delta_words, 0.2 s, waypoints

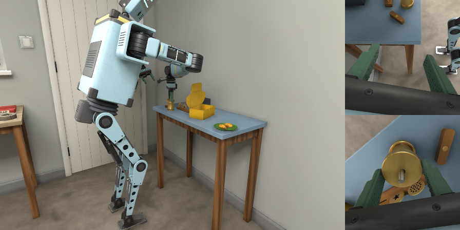R -12 306 1498, 0 100 0, -20 0 98, 59. L -194 199 1746, 50 64 -59, -85 25 -46, 70. Base. Camera 1140, 0 28 96, 100 0 0

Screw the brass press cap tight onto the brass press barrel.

R down 2 cw 29 close 10 L left 10 down 10 near 50 tipaway 14 cw 8 tipright 15 B500500500
